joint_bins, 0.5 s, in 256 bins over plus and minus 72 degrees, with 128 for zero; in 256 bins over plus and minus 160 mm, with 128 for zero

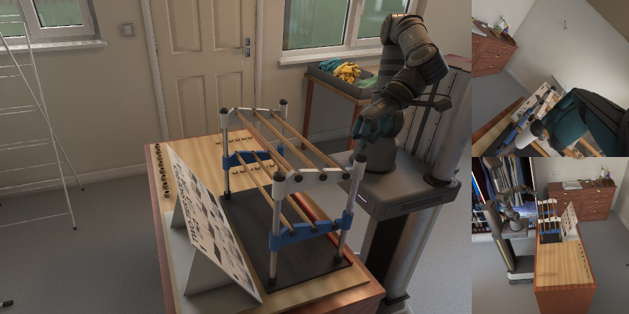R joints -58 -25 0 126 -50 54 80, 328 230 379, 25 8 -97, 97 2 25, 0, tips 18 37 67, 15 40 105, 5 36 63. Torso joints 588. Base. Camera 759 690 704, -25 -82 -51, -95 31 -2

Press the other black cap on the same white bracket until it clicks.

130 129 129 132 125 124 133 0 128 128 128 128 128 128 128 128 128 128 128 128 128
